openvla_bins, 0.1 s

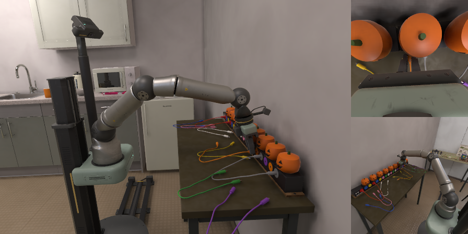R 307 133 861, 29 92 25, 1 26 -97, 10. Base. Camera 418, -5 -96 -26

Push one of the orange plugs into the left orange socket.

133 128 129 128 129 126 1 128 128 128
